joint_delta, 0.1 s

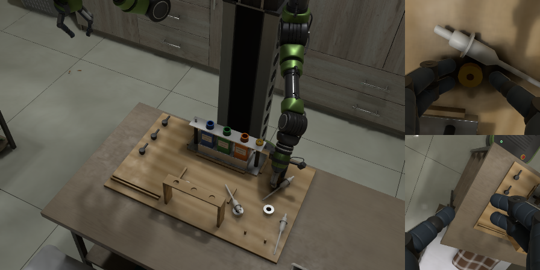R joints 23 17 120 -18 -109 -157, 479 -409 423, -8 12 -99, -56 82 14, 40, tips 0 -29 145, 12 28 147, -12 28 146. L joints 24 -3 75 23 -39 143, 443 356 31, -5 0 -100, 100 1 -5, 38, tips 0 28 146, 12 -27 147, -12 -27 147. Torso joints 835. Base. Camera 1435 557 1298, -61 -31 -73, -46 89 1

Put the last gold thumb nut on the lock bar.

R500500500500500500499t500501500i500500500m500499500 L500500499500500499501t500500500i500500500m500500500 B500500500
